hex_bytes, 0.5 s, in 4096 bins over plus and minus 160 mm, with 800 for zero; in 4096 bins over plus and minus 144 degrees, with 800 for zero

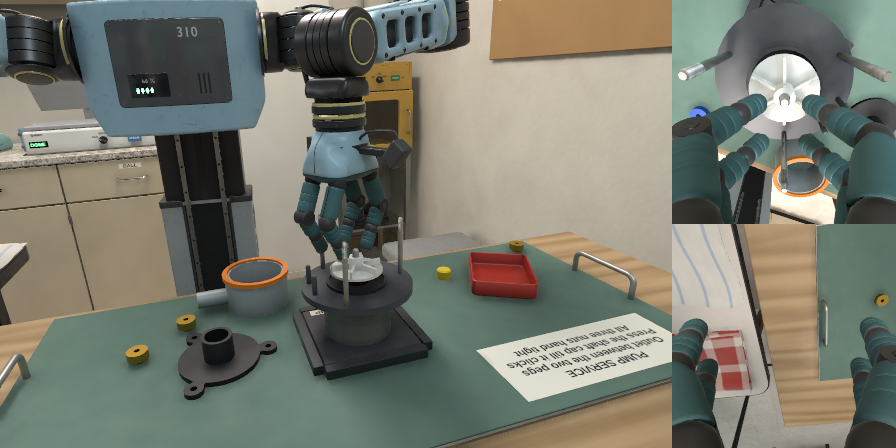R -459 79 423, 0 100 0, 99 0 17, 112, tips 19 -66 131, 19 66 131, -19 66 131, -19 -66 131. L 1 191 489, 0 100 0, -69 0 -72, 26, tips 18 21 131, 19 -21 131, -19 -20 131, -19 20 131. Base. Camera 322, -1 33 94, 100 4 0

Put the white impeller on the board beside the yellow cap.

8008008008008008000008008008008008008008008008008008008007FF802890800800800E268007A48008008527FF8008517FF8007A77FF800800800
